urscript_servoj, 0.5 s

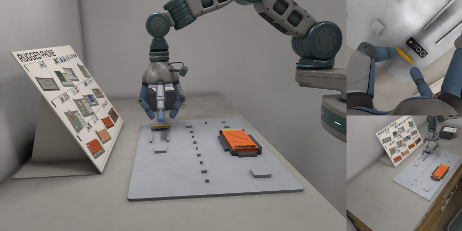R joints 48 -59 45 72 0 63 5, 645 -36 51, 0 0 -100, 100 9 0, 42, tips 0 -30 158, 124 0 138, 0 30 158, -124 0 138. Torso joints 537. Camera 524 933 286, 9 -97 -24, -100 -8 -4
servoj([0.8433, -1.0253, 0.7846, 1.2527, -0.0047, 1.1037, 0.0919])
rq_move(189)
set_thumb([0.000, -0.030, 0.158])
set_index([0.124, 0.000, 0.138])
set_middle([0.000, 0.030, 0.158])
set_ring([-0.124, 0.000, 0.138])
set_torso([0.537])

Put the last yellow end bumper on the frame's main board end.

servoj([0.8459, -1.0299, 0.8146, 1.2697, -0.0009, 1.0547, 0.0914])
